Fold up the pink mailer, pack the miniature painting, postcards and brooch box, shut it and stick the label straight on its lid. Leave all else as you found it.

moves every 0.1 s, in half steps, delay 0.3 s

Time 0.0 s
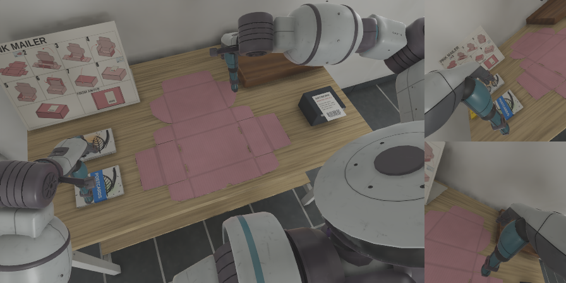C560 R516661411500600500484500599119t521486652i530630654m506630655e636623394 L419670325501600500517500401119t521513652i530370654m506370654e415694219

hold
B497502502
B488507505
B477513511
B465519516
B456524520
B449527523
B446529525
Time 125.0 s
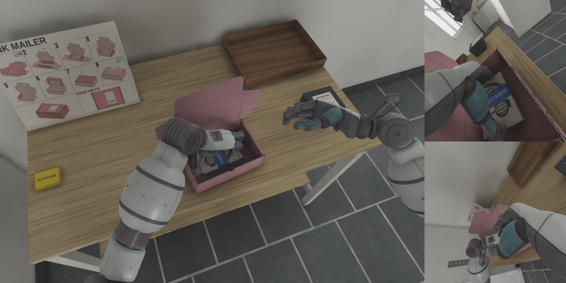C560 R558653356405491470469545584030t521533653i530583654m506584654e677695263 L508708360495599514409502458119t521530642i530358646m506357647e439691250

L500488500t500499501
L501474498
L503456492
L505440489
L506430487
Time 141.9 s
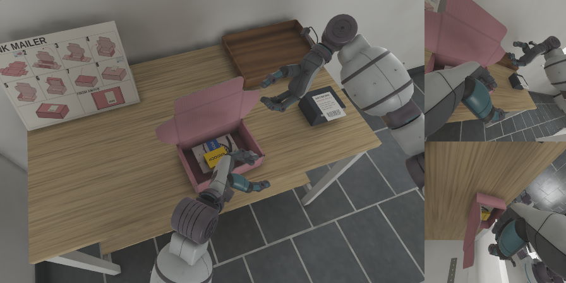C560 R541655384408500462520585451030t521533653i530583654m506584654e646655324 L536678329590539521528485405066t521486653i530399655m505399655e473726204

R487502523468498487500e446470528 L525496474508502464500e529510440
R489504519471498489500e442480523 L525496478507502469500e536510447
R491504516474498489500e452468523 L521496483505502472500e521506459
R491502513478498490500e468450522 L517496485504502476500e502500470
R494500508e484464513 Le495500482
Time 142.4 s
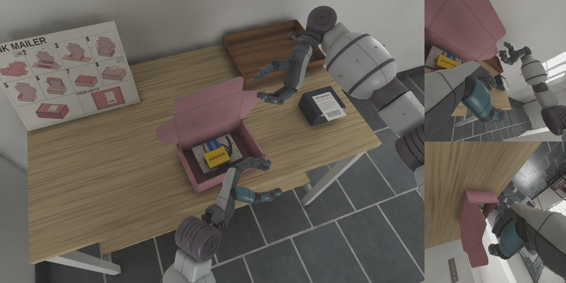C560 R538656390409500459532563429030t521533653i530583654m506584654e633644332 L543675323598507521522483404066t521486653i530399655m505399655e477728189

Re497486505
R503502499500500500500 L501500498500500500500
R502500501
hold
Lt501499500i500498500m500499500
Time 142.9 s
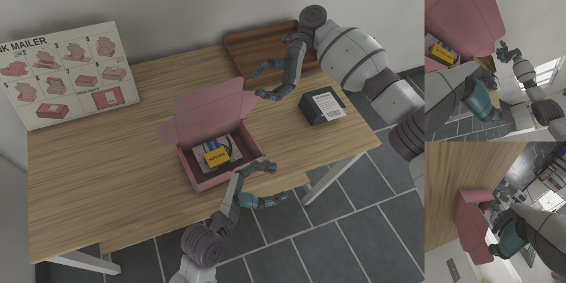C560 R537656392409500458535554423030t521533653i530583654m506584654e629637335 L545674321598496520519483403066t521486653i530399655m505399655e478728185

Lt520489501i502481498m500490502
Lt553461491i507457491m501461501
Lt566433472i513435472m501435489
Lt545419455i514445469m502422467
Lt519441461i510467475m502448469
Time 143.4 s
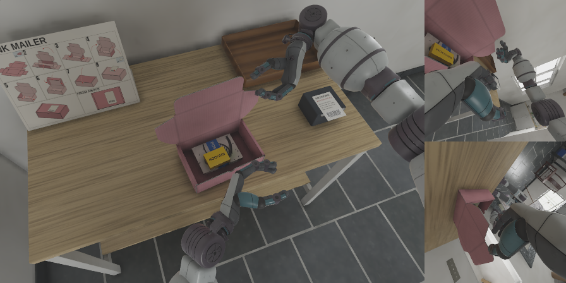C560 R537656392409500458535554423030t521533653i530583654m506584654e629637335 L545674321598496520519483403071t543475654i532380653m505386657e478728185

Li505483482m501473476
Lt498488490m501491489
Lt497495497
R493500495 L500512500t498497498
R473500483502500501500 L502548501
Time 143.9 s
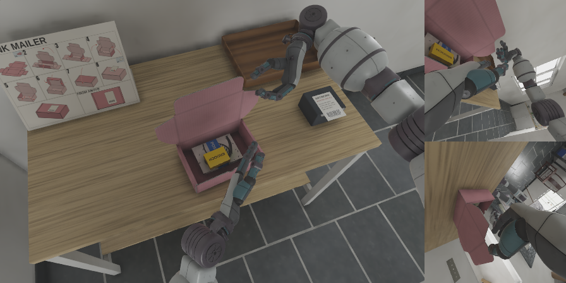C560 R537656392409500458535554423030t521533653i530583654m506584654e629637335 L545674321598496520519483403060t591395608i546321617m508308623e478728185

R454500475504500501500 L502572501
R449500475506500502500 L499564502
R456498479508500503500 L499542502
R459500481508500503500 L500532500
R464498485511500505500 L500526500
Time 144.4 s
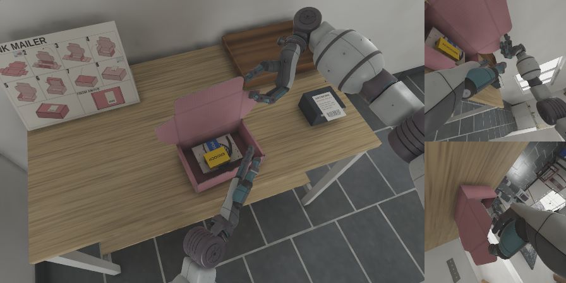C560 R529656387409500458535556425030t521533653i530583654m506584654e629639335 L545685321598496520519484403059t589392607i547320615m508306621e476728180

R480498491522500510500e517498497 L500516500
R494496498531500514500e533494494 Lm495499499
R502496501533500516500
R503498499533500516500 Lm493499499
R504498498535500517500 Lm492499499
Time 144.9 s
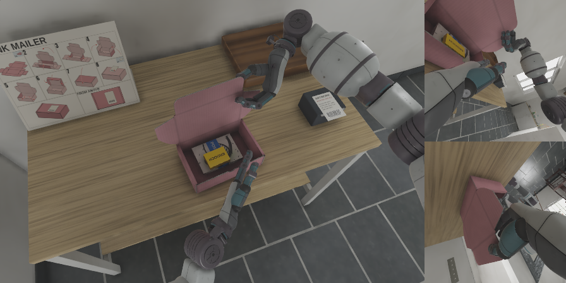C560 R522655384409500458530571436030t521533653i530583654m506584654e632639334 L545690321598497520519485403059t589392607i547320615m514307621e474727178

R503500495536502515500 Lm491499499
R505500493534502514500 Lm490499499
R506500492534502514500 Lm489499499
R503502492534502514500t498500500i500499500 Lm488500499
R503502492536504515500 Lm488500500
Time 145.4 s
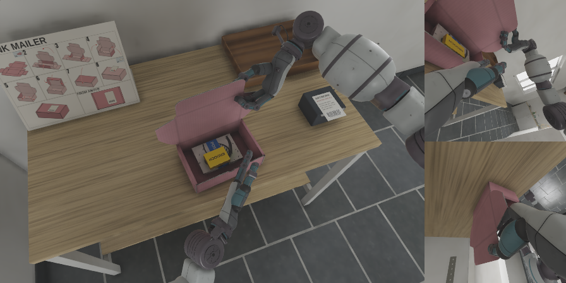C560 R522655383409500458518591462031t523532653i530584654m506584654e643641330 L545690321598497520519486403059t589392607i547320615m512306620e474727178

R503502492536506515500t496501500e553506473 Lm488500500
R503502492536508515500t494501499i501498500 Lm488500499
R503504492536508515500t492501499 Lm488500498
R503506492537508513500i502497500
R502504494538510512500t493501500i502498500
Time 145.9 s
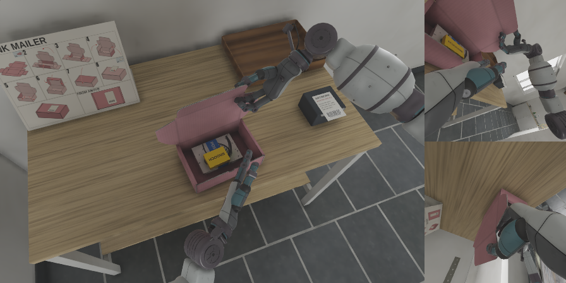C560 R523655380407500462504600492032t526532653i528586655m506584654e656643324 L545690321598497520520487403059t589392607i547320615m509306620e474727178

R502504494538512512500t496506499i501496499m500498499 Lm488499496
R503506492536512511500t497511498i501493498m500497499 Lm488498495
R501508491538512509500 Lm488498495
R500510493538512509500t496507498i501496499 Lm489498493
R500514493538512509500t496503499i501500500e537500472 Lm489497492
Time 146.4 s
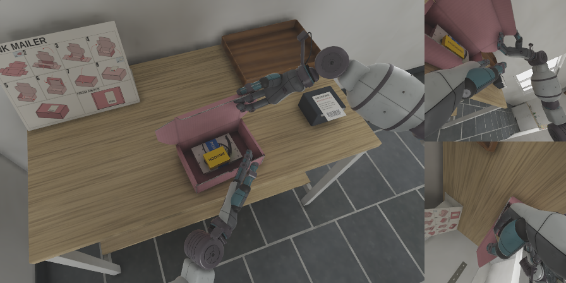C560 R524657378404500472493597523028t526534653i528583654m506582654e667647315 L545690321598497521520487403058t589392607i547320615m508308623e474727178

R497514493537514506500t495499500i501502501m500501501e533498474 Lm489496491
R497516493537514506500t495497500i501504501 Lm489495491
R496516495535514505500m500502500 Lm489495493
R498518496535514505500t495498500i501504501m500502500
R496518495537512503500t495498500 Lm489497496
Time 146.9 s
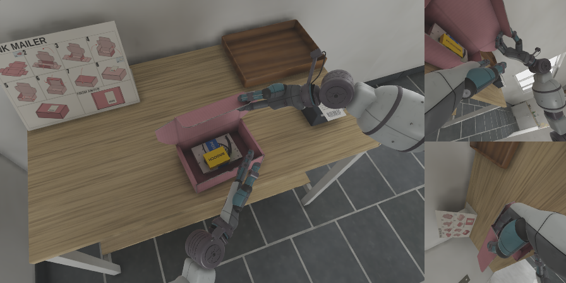C560 R524658376401501484491583555024t526536652i529580653m506582654e676647308 L546689321598497519519488403059t589392607i547320615m508306618e474727178

R496520495535512502500 Lm489499499
R495520497535512502500t496501500i501502500
R496518499536512501500t496504500i501501500m500499500
R496518499536512501500t496506499i501499500m500498500
R493520500536514501500i500499500 Lm489499499
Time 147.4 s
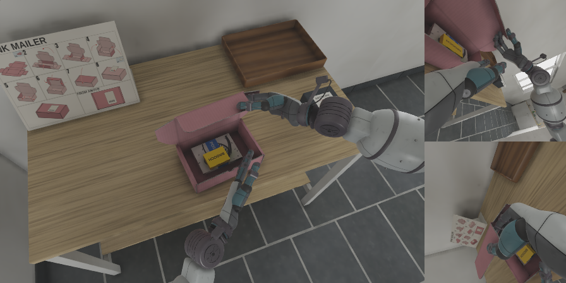C560 R523661375400501495496560580029t526532653i529581654m506583654e680654302 L545690321598497519519488403060t589392607i547320615m508305618e473727178

R496520499532518500500t497502499i500500501m500499500
R502516501523522499500t497496501i500503501m500502501 Lm490500500
R508508503513530499500t496494501
R512504504507538500500t495495501m500502500 Lm490501501
R517502504504540501500e432612443
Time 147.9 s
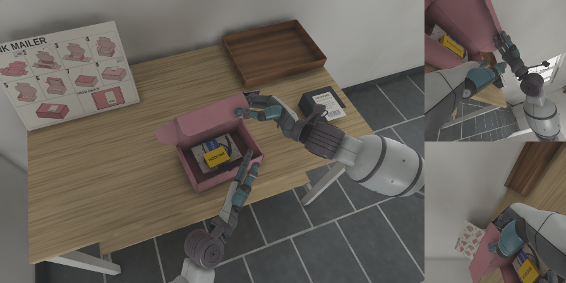C560 R523663374400501509508533594026t525536652i530582655m506582654e675674293 L545690321598498520519488403060t589392607i547320615m508304618e474727178

R516506509503540499500t495499500e423604446 Lm490502501
R509518518500536500500t496502500 Lm490502501
R501526530499532502500t496504499 Lm490501501
R495536535499530502500t496507499
R492536533500526500500t497508499e417560472
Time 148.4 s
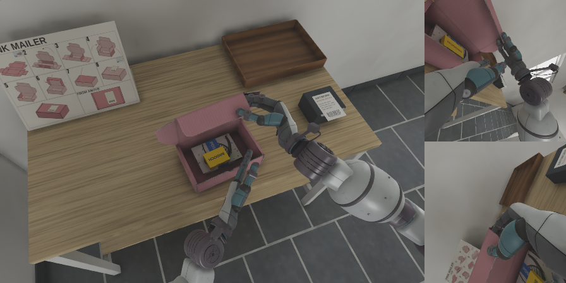C560 R527663377408500540538529588037t522526654i530584655m506584654e659698280 L545690321598497520519488403059t589392607i547320615m508307621e474727178

R495526521498516499500t497509498e444538478
Rt497509498
Rt497508498
R501510506
R504508505t498506499 L502502501
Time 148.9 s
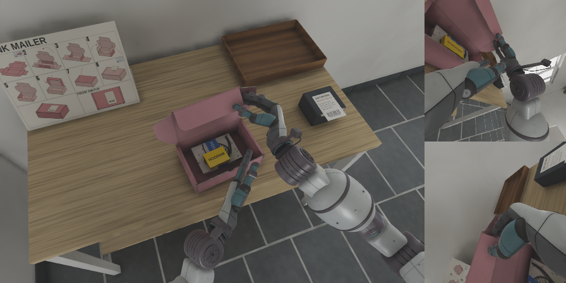C560 R527667383416500554552528581032t521531653i530584655m506584654e645709275 L545690321598497520520488403059t589392607i547320615m508305620e474727178

R517506504497498501500 L502484501m490502501
R532502503496496499500 L500464500
R540494499498494499500t499503499 L497454498493498495500m495501501
R541486494498494499500e559468502 L483452496494496498500m504499499
R537484492498492499500t500501499e561464503 L452460491493490500500m508499500
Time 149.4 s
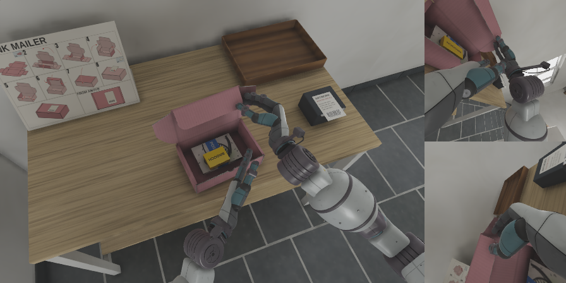C560 R530668383415500553551530581029t520535653i530584655m506584654e649707275 L545686321598497520519485403058t589392607i547320615m499307621e475727179

R536482491500492500500t500499500e559464499 L426466490491486499500m508500500
R531484487500492500500t501496501 L413470488491482499500m505500500
R524490483500490500500t502496501 L410470486490482500500m503500500
R518496478502486501500 L408472485490482500500
R512500476503486502500 L410470486492480502500
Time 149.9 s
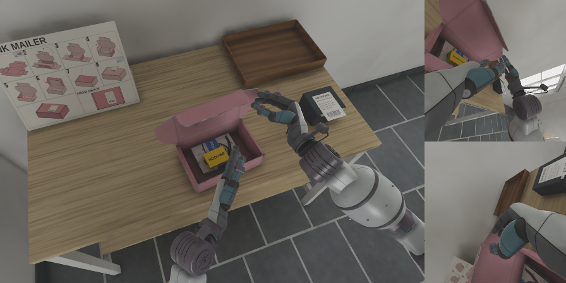C560 R540663380412500547545530584028t520535652i530584655m506584654e664699275 L531675319595498530529478407059t589392607i547319615m507307621e475727177

R510502475503486502500 L412472490492480502500
R508502474502484501500 L417474496493480500500
R508502474502484501500e547462491 L428478506497476501500
R508502474503486502500e543464491 L438482515502472501500
R508504474503486502500e540466489 L448484525506468499500
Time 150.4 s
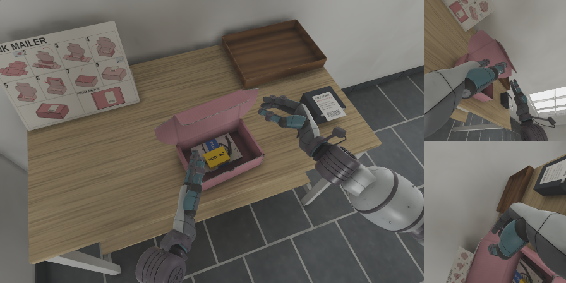C560 R543663373406498535533528590031t521533653i530584655m506584654e676692271 L506668317588501547546471416059t589392607i547319615m508306621e470726173

R508504474502484501500e537466489 L456488532507466497500e557514515
R508502474502484501500e537464492 L458492536508466498500e531508514
R508502474503484502500 L456492535507466500500e521506515
R507502476503484502500 L457490534507466500500e525506520
R508502479502486501500 L464490531507468500500e528506522
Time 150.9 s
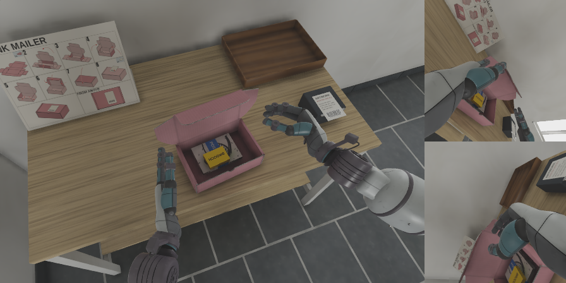C560 R545663365402496522520527594031t522533653i530584655m506584654e686682268 L491664324571498570568473431059t589392607i547319615m508306621e480728175

L482494519506482499500e521506515
R502500497 L497498508503494499500e512504508
Le506502502
hold
hold
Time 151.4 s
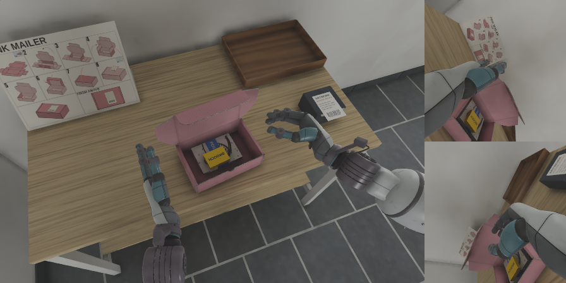C560 R546663360401495513511525596031t521533653i530584655m506584654e692676267 L483662331555495583580476445059t589392607i547319615m508306621e484729179

hold
Rt507503501i501509501m500502501
Rt533516498i504534500m500522505
Rt558539483i510568486m500564501
Rt559561463i514577470m501588483
Rt536561456i513562461m502580467
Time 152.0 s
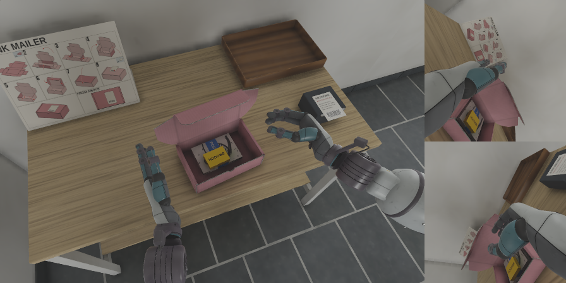C560 R546663360401495513511525596036t531536654i531595656m506589656e692676267 L483662331555495583580476445059t589392607i547319615m508306621e485729179

Rt511543466i508533471m502544472
Rt499520483i503514484m501524477
Rt497507495
R497500501 L499500502
R477498518499508497500 L499500529496490499500e508502535
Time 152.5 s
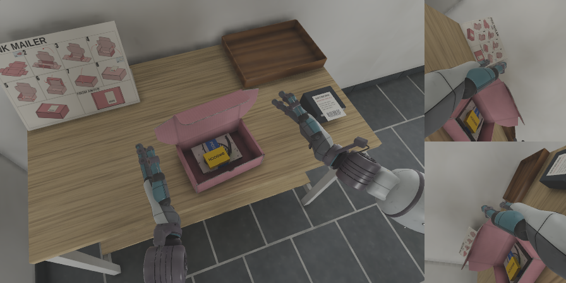C560 R546663361401495513511525596057t590606607i547679616m508688628e692676267 L483662331555495583580476445059t589392607i547319615m508306621e485729179

R450494543497520493500 L499498565490476500500e513502580
R429492560495528489500 L499496589487470501500e511500610
R424492564494530488500 L497496595487468501500e500494616
R426492554494526491500 L500496588490470500500e490486610
R434492539497522493500 L506494575492474502500e482482597
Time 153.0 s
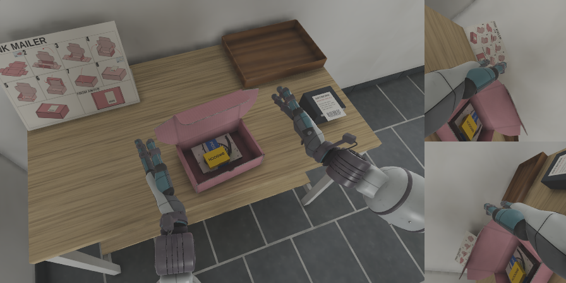C560 R538662369403499525524526593058t588608607i547681615m508693622e679686275 L482662342543500590587474458059t589392607i547319615m508306621e486730194

R446494518499514494500 L518496554494484501500e474482572
R458498500 L528498534497494501500e468484543
R473500486 L528502512e469490517
R489504478 L523502494e474494502
R499502473 L521502483500504500500e464494492
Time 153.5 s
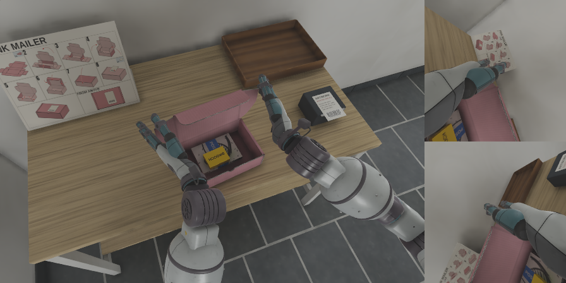C560 R522661378408506540540527588058t588608607i547681615m508693622e654698286 L484661361525506597593472477059t589392607i547319615m508306621e481726216

R503500471499496502500m499499501 L519500479501506498500e448490488
R506500470498490503500 L519500476499510497500m498503504e449490482
R509498470498486503500m499497503 L518498474499514497500m498504506e463496477
R511494466497482505500 L520496468502518494500m498505507e482502466
R515492461497478508500m499496504 L522494464503522492500m498507509e481504457
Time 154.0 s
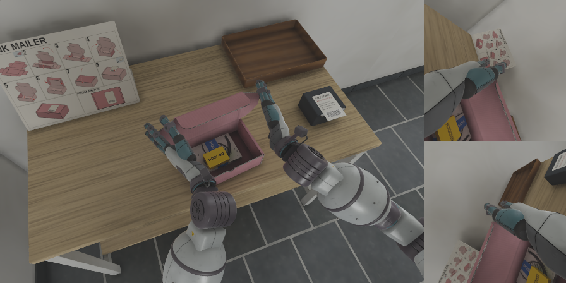C560 R522661371408506538538527588060t588608607i547681615m509696618e656699283 L489661356527506596593472475061t589392607i547319615m509302615e471723214

R512490458497474508500m498496504 L525490464505526493500m498508511e464496458
R511492456497472508500m499498501 L528492463505528493500m498507509
R508492454495470507500m499500498 L530494464503530492500
R505494455495470507500m500502495 L534492468503530492500
R499494460497470508500m500504493 L534492475503532492500
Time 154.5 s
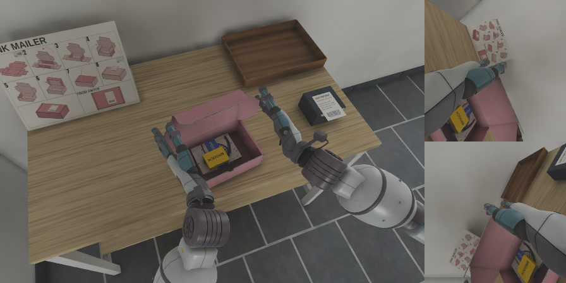C560 R525659361402502520520530593057t588608607i547681615m507691625e671689281 L495660347544502590586469458059t589392607i547319615m508307621e463723204

R496494468497468508500m501505490 L531494483503534492500m500501502e426470480
R490490486489480502500m501506489 L517492500494520491500e448474512
R485486507479500492500m500504492 L505488518482500490500m500502503e492488553
R480486518474512485500m500501498 L499486529474490489500e522496584
R480486522473514483500m499499501e457490558 L500486532469486488500e530496597
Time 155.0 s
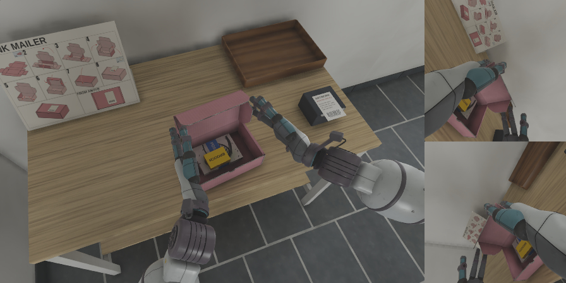C560 R525657351400498497496536593060t588608607i547681615m508697615e683674284 L503657341564498577571464440059t589392607i547319615m508306621e449718200

R477486523473514483500i499499502m500497506e451490561 L499486533469486488500
R475486522474514482500m500495509e444490563 L496488534470486491500m498502502
R474492523473514479500i499498502m500495509e438490564 L494494537469486493500m498501501
R473498528473514479500i500499500e431488564 L494498540467486492500
R474500531473514479500i500500499m500497505 L496500541467488492500e514460595
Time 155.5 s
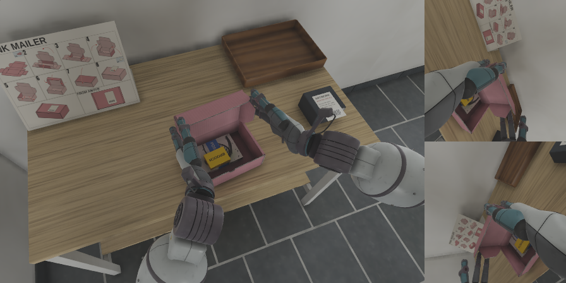C560 R520654356401513509514556581060t588608607i547681615m508697616e672672298 L502654349554513583573444461059t589392607i547319615m508307622e457716224

R472502529474512477500 L496502541466488493500e491448591
R472502529476512478500 L491504540466488493500m499501501e478438587
R473504532476512478500 L490504542466488493500e477436582
R472508537474512477500m499499502 L489510544467488494500e492442575
R470512540475512476500 L490512546466490496500e512452567
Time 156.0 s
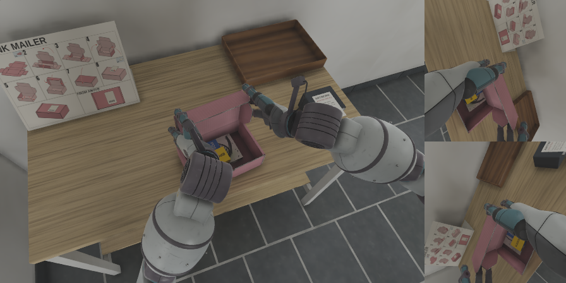C560 R513655364407534515535569563058t588608607i546680615m508693621e653668314 L501655359546534582571431489059t589392607i547319615m507307621e458704248

R477526526484508481500m499499501 L496526534477494498500m500499500e517476539
R487536505497506491500m500500499 L504534512492496502500e509502501
R501536484512504501500m500502497 L512534486509496508500m501500500e496526468
R513524468522502510500 L517520468524498512500e485534448
R516524463527500514500m500504494 L521522463528500512500m501500500e480542435
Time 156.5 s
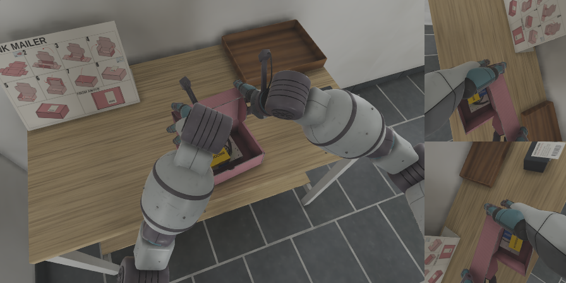C560 R508661371416551516552571548058t590607607i546680615m508691625e638664323 L499662367540552576569429512060t589393607i547319615m507306621e459695260

R515526464527500517500t495503501m500504494e550552445 L520522465531500512500t497498500e479540429
R512528465529500518500m500504493e540570432 L518524466531500512500e493548422
R512530465529500518500t494504501m500504492e535582422 L518526466531502512500t496497501e513558414
R513534463527498517500t493504501m500504492e532584412 L520530465532502513500t495497501i500501500e525564405
R513538460529496515500t494503501m500504492e531584402 L521536463532502513500t494496500e529562396
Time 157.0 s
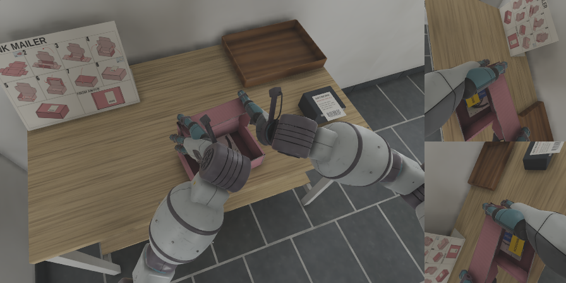C560 R512666362411537528546561565060t593605607i546680615m508692624e649675311 L503666359533537587579438496061t591394606i547319615m508306620e454704244

R515544461524490504500t494502501m500504491e536562413 L519540462520510516500t494496500e505542409
R517544465517482493500t494502502m500505490e547520443 L515542464505518518500t495497501i500499499e471512433
R519540476511478484500t491504501m500503492e556480476 L507538469495524521500t494497501
R521536483509476480500t490505500m500500501e557458496 L502534472490526522500t496499501
R521532488506476477500t489506500m500497507e553450505 L498532474488526521500t494497500
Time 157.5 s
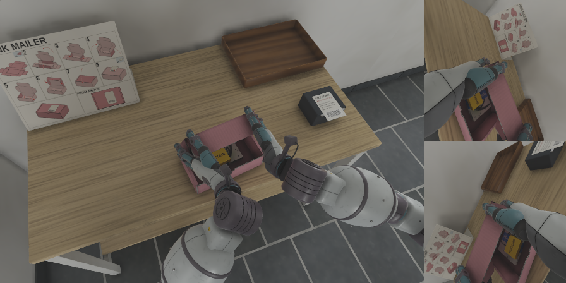C560 R516674352408526528537544582062t592606607i546680614m508696616e660690291 L508674349535526590587455479059t591393607i547320615m508306620e455715223

R521532490505474475500i501500501e548446509 L496530478485526521500
R523528494505474475500t491505500m500497505e546442510 L490526476485526521500t496498500
R528528495507476476500e545442509 L487524474485524521500
R531526497508476474500 L485522473486524524500t499499500
R534526500508476474500t496503499 L482524473486524524500t501500500
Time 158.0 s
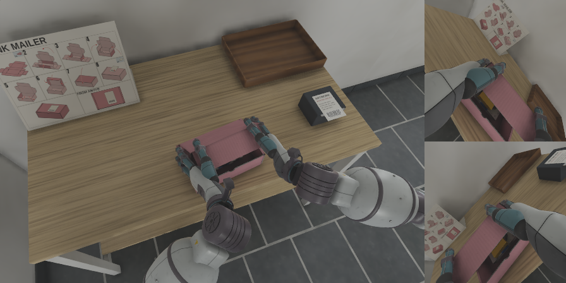C560 R522682348411544511526529592058t585609607i547681614m508695619e673677292 L508683341546544577588470464058t586391607i547319614m508306621e439708217

R536528501508476474500 L481526475486524524500t503501499
R536528501508478474500t498503499 L481526475486524524500t503502499
R536536498505480475500t499502499 L483532471485522521500
R535544495503482475500t500501499 L486540468483518517500e459466481
R536550491500482476500t502499500 L488546468481518516500e464470482
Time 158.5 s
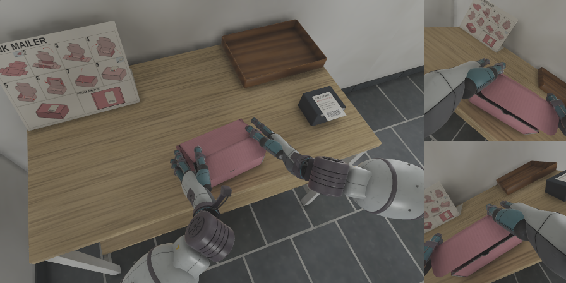C560 R531690346423564499511515598056t583611607i547680615m508694620e682664293 L503691333549564559584485448058t587391607i547319614m508306621e424698212

R536548491500482476500t503498501 L488546468484518516500e471474482
R522516503499488484500t503498501 L486514485488512511500e476474500
R504470519499494494500 L481462514495506504500e480470525
R500444532500496500500t501499500 L469430520497508501500e472458527
R508442535499492502500 L459426506496512502500e458446512
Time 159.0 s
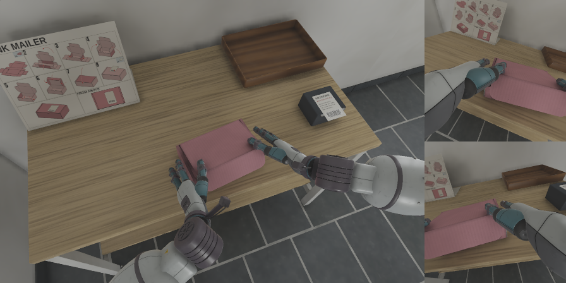C560 R540701344439578490498512599058t588609607i547680615m508694620e687657293 L499701325546578542577488437059t588392607i547319615m508306621e416691209

R527442535497488501500 L449424489495516504500e446432494
R543444537497484501500 L443424480494520505500e439422479
R553446539499482502500 L439424475492522504500
R555450540498482503500 L441426473492522504500
R538464529499488502500 L457448482493516503500
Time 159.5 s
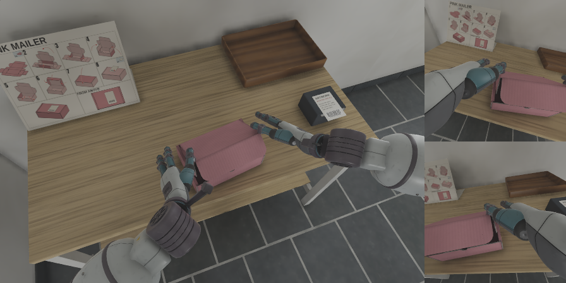C560 R545686353440578483489513599059t589608607i547680615m508694620e690646295 L488681325549581533569487429059t588392607i547319615m508306621e404675210

R515484513 L480478494
hold
hold
hold
R501500498
